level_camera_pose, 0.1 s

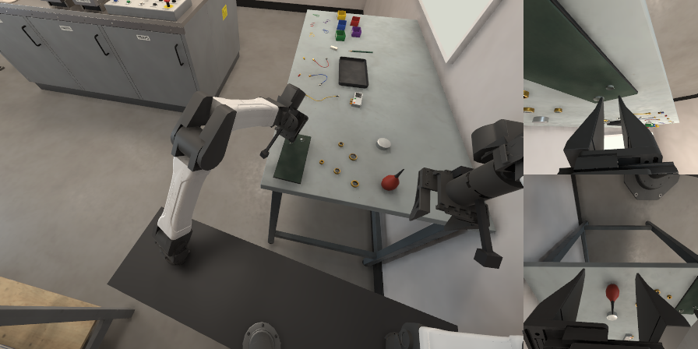R 396 478 173, 4 99 14, -95 0 32, 75. L 113 610 553, 44 76 48, -75 1 66, 22. Camera 1493, 0 84 54, 100 0 0
R599619293504599514405500532075 L528652388544576548425501566022

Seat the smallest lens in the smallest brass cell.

R599619293504599515405500532075 L529654388544576548425501566022
